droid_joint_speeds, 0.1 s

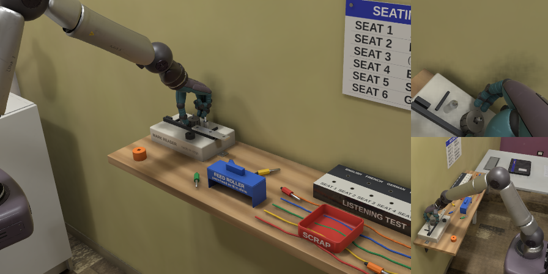R joints -5 36 -7 90 25 19 -28, 661 26 75, 0 -1 -100, 99 13 0, 44, tips 15 18 124, 24 77 125, 7 76 125, -10 40 66, -21 39 59. Torso joints 646. Base. Camera -115 -1101 701, 52 72 -45, 79 -61 -8

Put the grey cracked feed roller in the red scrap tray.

[0.00, 0.00, 0.00, 0.00, 0.00, 0.00, 0.00, 0.54, 0.000, 0.000, 0.000, 0.000, 0.000, 0.000, 0.000, 0.000, 0.000, 0.000, 0.000, 0.000, 0.000, 0.000, 0.000, 0.000, 0.000, 0.000, 0.00]
